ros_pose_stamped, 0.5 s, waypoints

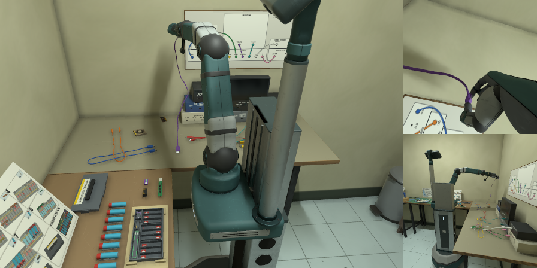R 158 -703 1331, -40 -82 -41, 81 -53 27, 7, tips 17 31 106, 18 62 108, 7 45 63. Base. Camera 212 767 1633, -10 -85 -51, -99 10 2
pose: {position: {x: 0.1583, y: -0.7035, z: 1.3309}, orientation: {x: 0.771, y: 0.335, z: -0.411, w: 0.353}}
gripper: {position: 0.0068}
thumb: {thumb_x: 0.0167, thumb_y: 0.0315, thumb_z: 0.1063}
index: {index_x: 0.0180, index_y: 0.0620, index_z: 0.1081}
middle: {middle_x: 0.0065, middle_y: 0.0446, middle_z: 0.0628}
base: {forward: 0.0000, left: 0.0000, turn_left: 0.000}

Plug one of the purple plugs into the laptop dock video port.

pose: {position: {x: 0.3277, y: -0.6121, z: 1.2881}, orientation: {x: 0.728, y: 0.467, z: -0.354, w: 0.356}}
gripper: {position: 0.0000}
thumb: {thumb_x: 0.0197, thumb_y: 0.0485, thumb_z: 0.0983}
index: {index_x: 0.0218, index_y: 0.0451, index_z: 0.0978}
middle: {middle_x: 0.0065, middle_y: 0.0447, middle_z: 0.0635}
base: {forward: 0.0001, left: 0.0000, turn_left: 0.000}
